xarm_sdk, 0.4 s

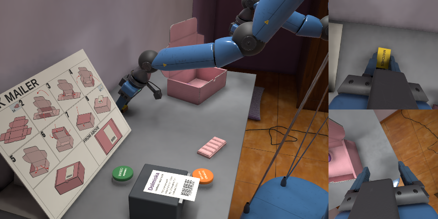R 477 -117 122, 26 0 -97, 0 -100 1, 84. L 646 429 20, 53 13 -84, 23 -97 0, 35. Base. Camera -113 1183 575, 52 -71 -47, -80 -60 1
right.set_servo_cartesian([476.5, -116.8, 122.0, 179.7, -14.9, 0.2])
right.set_gripper_position(759)
left.set_servo_cartesian([645.6, 428.6, 19.8, 179.8, -32.9, 13.7])
left.set_gripper_position(316)
base.move(0.0, 0.0, 0.0)

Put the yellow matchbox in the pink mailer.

left.set_servo_cartesian([639.6, 424.0, 55.0, 179.8, -32.9, 13.4])
left.set_gripper_position(242)
base.move(-0.1, 0.0, 0.0)
